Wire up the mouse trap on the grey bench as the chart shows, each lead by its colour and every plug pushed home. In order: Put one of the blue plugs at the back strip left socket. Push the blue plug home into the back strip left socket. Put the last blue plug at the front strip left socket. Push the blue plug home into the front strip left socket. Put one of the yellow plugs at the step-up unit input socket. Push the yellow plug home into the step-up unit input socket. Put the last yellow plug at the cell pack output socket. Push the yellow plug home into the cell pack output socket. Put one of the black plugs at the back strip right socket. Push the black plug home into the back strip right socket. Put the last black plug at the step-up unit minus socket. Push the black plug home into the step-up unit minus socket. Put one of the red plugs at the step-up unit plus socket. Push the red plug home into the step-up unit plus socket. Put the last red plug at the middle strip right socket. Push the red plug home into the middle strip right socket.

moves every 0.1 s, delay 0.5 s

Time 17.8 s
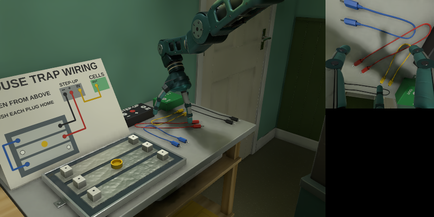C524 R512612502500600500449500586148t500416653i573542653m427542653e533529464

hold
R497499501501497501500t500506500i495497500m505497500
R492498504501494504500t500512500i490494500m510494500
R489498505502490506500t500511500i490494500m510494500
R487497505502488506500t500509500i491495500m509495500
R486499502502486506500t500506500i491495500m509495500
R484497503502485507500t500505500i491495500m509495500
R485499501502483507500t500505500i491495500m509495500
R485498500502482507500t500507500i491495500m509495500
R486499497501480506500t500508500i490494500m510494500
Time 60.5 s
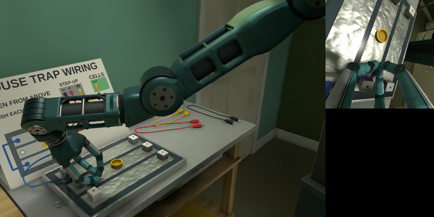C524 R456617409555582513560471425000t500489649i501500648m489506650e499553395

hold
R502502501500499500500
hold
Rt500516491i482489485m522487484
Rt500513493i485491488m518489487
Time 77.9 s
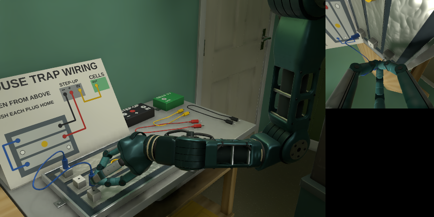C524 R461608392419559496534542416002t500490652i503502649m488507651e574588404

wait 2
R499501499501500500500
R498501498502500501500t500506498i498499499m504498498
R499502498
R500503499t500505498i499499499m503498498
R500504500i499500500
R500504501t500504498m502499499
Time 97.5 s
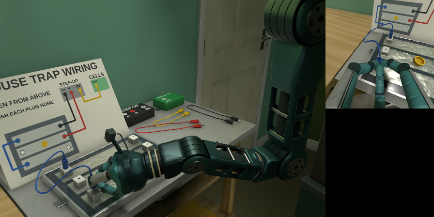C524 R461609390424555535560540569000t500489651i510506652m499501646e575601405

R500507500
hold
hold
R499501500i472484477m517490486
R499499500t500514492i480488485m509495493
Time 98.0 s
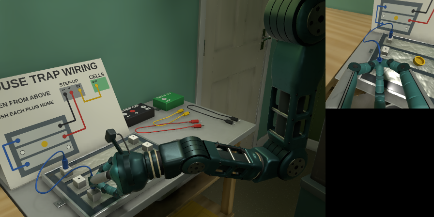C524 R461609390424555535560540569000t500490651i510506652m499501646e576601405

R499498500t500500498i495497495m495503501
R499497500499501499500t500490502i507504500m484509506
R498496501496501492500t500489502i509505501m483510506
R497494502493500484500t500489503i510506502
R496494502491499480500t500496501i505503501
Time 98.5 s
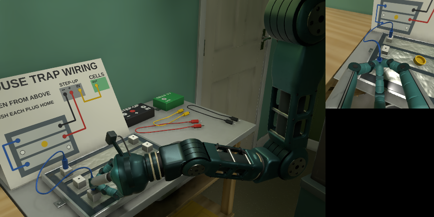C524 R461610390424555535560540569000t500490651i510506652m499500646e576601405

R496496501490499479500i501501500
R495497501490499479500t500501499
R495497502490499479500
R496497502490500479500t500501500
R496498502490500479500
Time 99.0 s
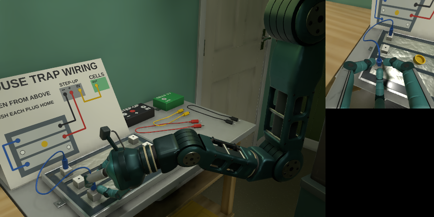C524 R460609390431565532565536567024t500479653i517510652m484509652e571601403

R496499502490500479500
R495500503490500479500
R495500503490500479500
R496500503490499480500
R497500502494500487500
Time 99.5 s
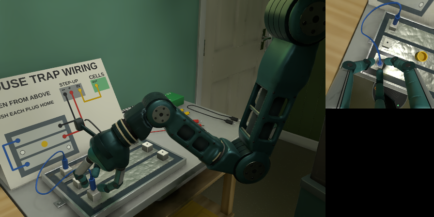C524 R459608391460590518575521563027t500478652i519511652m481511652e549599399

hold
R501500499500500500500
hold
Rt500503500i498499500m502499500
Rt500506500i496497500m504498500
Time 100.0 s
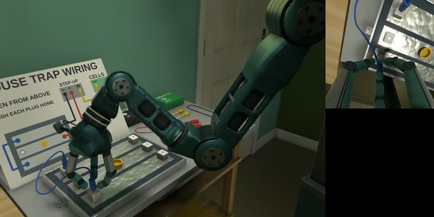C524 R458609391496600502579502562027t500479653i519511652m481511652e527590402

R500500500m504498500
Rt500506500i495497500m504497500
Rt500506500i495497500m504497500
Rt500506500i495497500m504497500
Rt500501500i499500500m505497500
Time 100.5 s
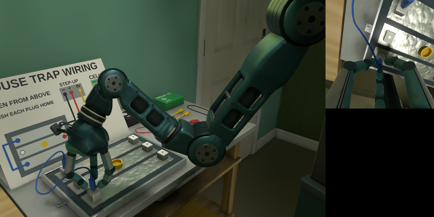C524 R458609391500600500579500562026t500479653i518511652m482511652e525589402

Rm505497500
Rt500508496i491495495m506496496
Rt500518491i479488487m517490488
Rt500523487i473484481m523487482
Ri475485482
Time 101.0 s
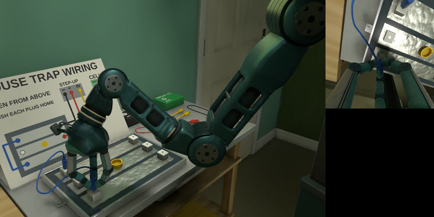C524 R458609391500600500579500562011t500488653i513507653m488507653e525589402

Rt500521488
Rm522487484
hold
hold
hold
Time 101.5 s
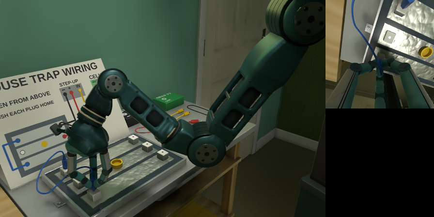C524 R458609391500600500579500562007t500489653i512507653m490506652e525590402

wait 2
R501501499
R501503499
R501506500
R501508500t500523486i473483480m525486481
R502510500t500525484i470482477m528484478
R502511500t500528482i468480473m530483474
R502512500i468480473
Rt500527482i468480474
Ri468480474
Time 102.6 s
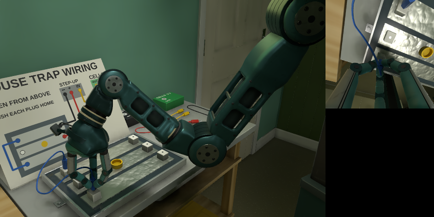C524 R458609391499600500579501562007t500489653i511507652m490506652e526590402

R501503500
R501498500
R501497500
Ri468480473m530483475
Rt500525484i470481477m527484478
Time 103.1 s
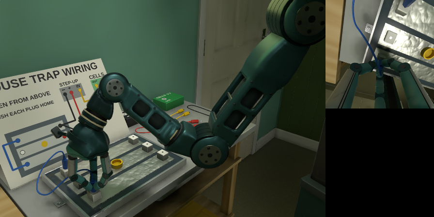C524 R458611391499600500579501562006t500490652i511507652m491505651e527590402

Rt500520488i476484483m522488484
R501498500t500515492i482488488m517490489
Rt500505498i493496497m506496497
R501499500t500499500i500500499m500500499
Ri501500500m499500500
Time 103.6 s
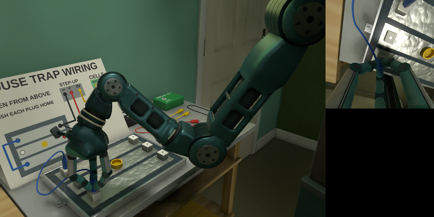C524 R457610391500600500579500562006t500490652i511507652m491505651e526590402

Rt500499499i501501499m499501499
Rt500499499i501501499m499501499
Rt500494499i504502499m495503499
Rt500489500i508505500m492505501
Rt500491500i506504500
Rt500496500i503502501
hold
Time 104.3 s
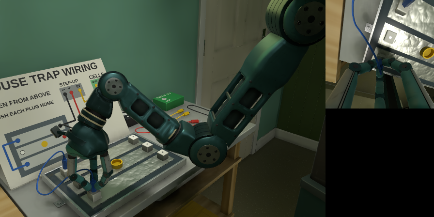C524 R458610391500600500579500562012t500487653i514508653m489507652e526590402

hold
R500498500
R500493500
R500486500
R500475500
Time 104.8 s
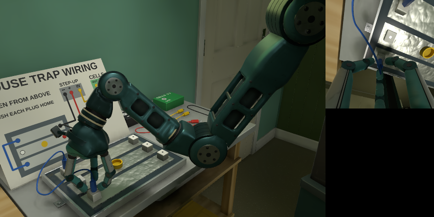C524 R458610391500600500579500562030t500477652i520512653m481511652e526590402

R500465500
R500460500
R500463500
R500477501
R500491500
hold
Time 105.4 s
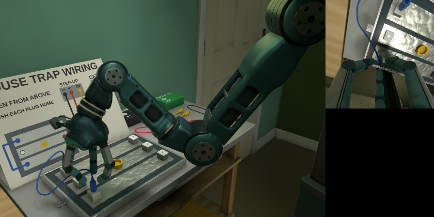C524 R458602391500600500579500562030t500477652i520512653m481511653e523588402

R500500500
R501498501
R503489505501500505500
R505481510503499510500
R511481520510497516500
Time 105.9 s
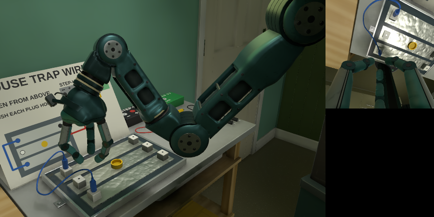C524 R458590391500600500579500561030t500477652i520512653m481511653e515583402

R516487529517496519500
R519493534523495517500
R518497535526494513500
R517500535529493508500
R516502534530493504500
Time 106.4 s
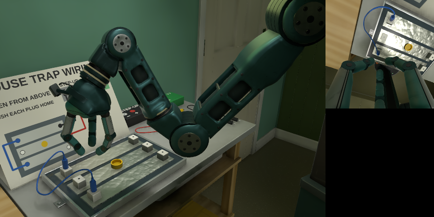C524 R459585394490599503578506562030t500477652i520512653m481511653e515583403

R515502533530494499500
R515502533530493496500
R515502532530493493500
R515502532529492491500
R515501532528492489500
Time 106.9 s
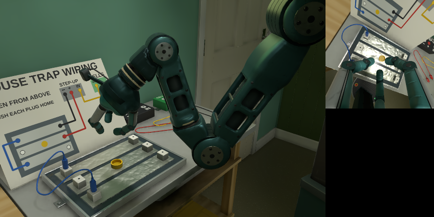C524 R467582413463584540569496572030t500477652i520512653m481511653e528591402

R515502534527491487500
R515502535526491485500
R515501535525490484500
R516500534523490483500
R516500535521490481500
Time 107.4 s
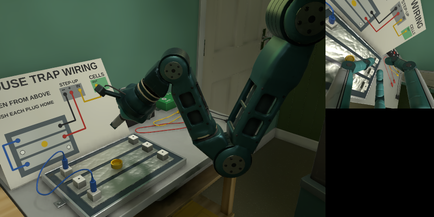C524 R474582431461557573557453567030t500477652i520512653m481511653e541597401

R516500535520490478500
R515501535519489477500
R515501534518489477500
R516500535518488478500
R516500535517488477500
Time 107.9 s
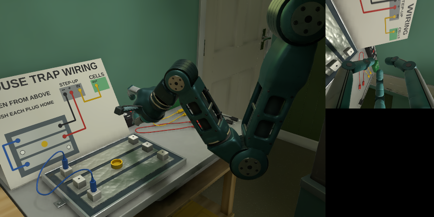C524 R482582450458531585529416545030t500477652i520512653m481511653e552599403

R516500535516488476500
R515500535515489475500
R515500535513489475500
R515499534512489474500
R515499534511490473500
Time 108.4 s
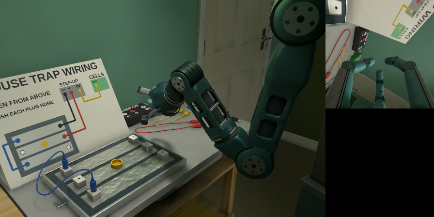C524 R489582468450519584486402514030t500477652i520512653m481511653e558600405

R514499533509491472500
R514498533508491471500
R514499534506492470500
R513499533505492470500
R513499532503493470500
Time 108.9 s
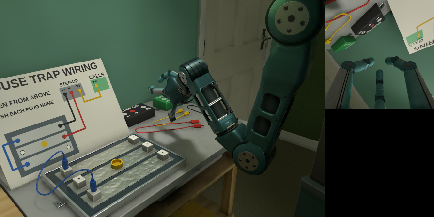C524 R497582487442523578445418483030t500477652i520512653m481511653e559600409

R513499532502494470500
R513500532501494470500
R512502531500495470500
R512506530498495470500
R510511528497496469500
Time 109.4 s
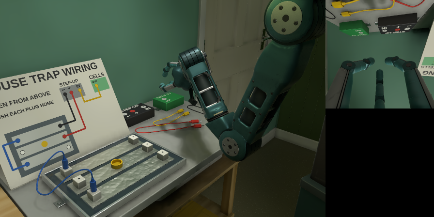C524 R503582504446542573417458463030t500477652i520512653m481511653e552598420

R508518523496497469500
R505524518495497470500
R503529512494498470500
R501531508493499470500
R499532504492499471500
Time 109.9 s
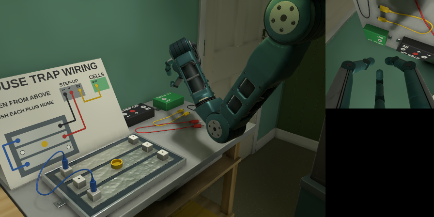C524 R510584520468566569412506454030t500477652i520512653m481511653e544592432

R498532502491500471500
R497532500491501474500
R497530500492501477500
R499527500494501484500
R500522500496500491500
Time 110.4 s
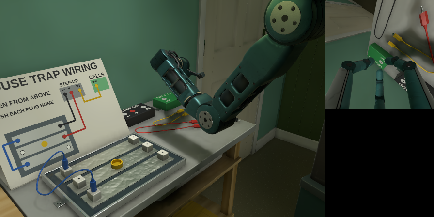C524 R513598528507579561429546448030t500477652i520512653m481511653e538587437

R500513499498500496500
hold
R500500500
hold
hold
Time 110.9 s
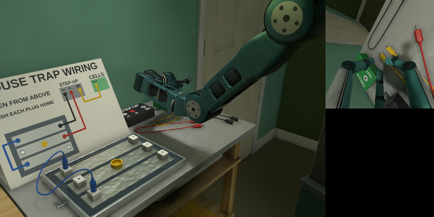C524 R513613528539577550450564441030t500477652i520512653m481511653e529580441

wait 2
R497508500
R494515500500501501500
R495518500
R498515500
R502509498
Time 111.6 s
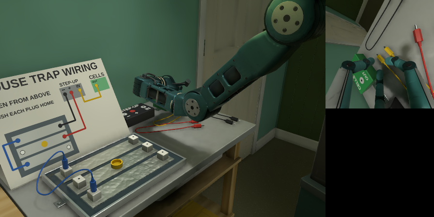C524 R513616528541577550452564441030t500477652i520512653m481511653e528579442

R506503497
R509501501
R511501507i501501500
R512501511
R511500512
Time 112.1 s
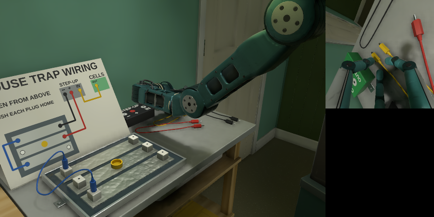C524 R512623528541577549451564441029t500477652i520512653m481511653e526577443

R506499510i502501500
R500499506
R498499502m499501500
Ri501500501
hold
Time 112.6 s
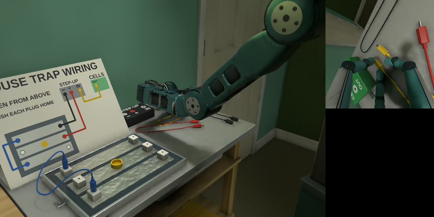C524 R516623530541577549451564441029t500477652i519511652m481511653e529579443

Ri499500500
hold
hold
hold
R502500503500501499500
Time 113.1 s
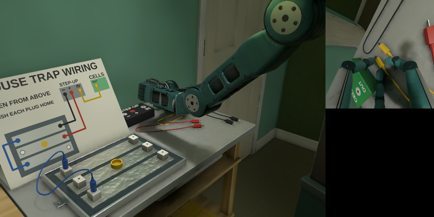C524 R517622532541577549451564441031t500477652i521512653m480512652e528578445

R505500505500502499500
R504502505
R502504502
hold
hold
R500503500500500500500t500503500i499499501m501499501
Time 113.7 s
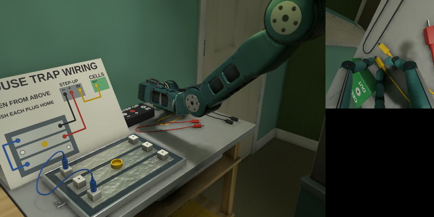C524 R517623533541577549451564441030t500477652i520512652m480512652e528577446

Rt500505500i497498500m503498500
Rt500505500m503498500
Rt500505500i496498500m504498500
Rt500505500m503498500
Rt500505500i497498501m503498501
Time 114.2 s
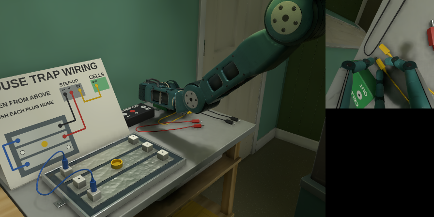C524 R518623534542576549450565442029t500477652i520511652m480511652e528576447

Rt500505500i497498500m503498500
Rt500503499i497498499m503498499
Rt500506497i492496496m508495496
hold
hold
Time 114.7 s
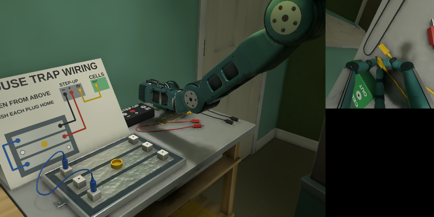C524 R518623534542576549450565442017t500484652i515509652m485509652e528576447

Rt500501500
hold
hold
R501502500
hold
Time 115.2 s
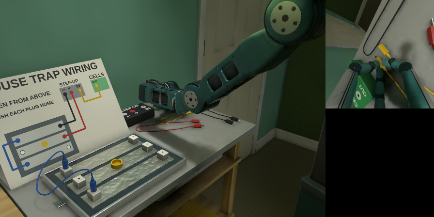C524 R518623534542576549450565442009t500492650i513508652m487507652e528576447

hold
R500503500
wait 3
R501499500
R501495500
R501491500
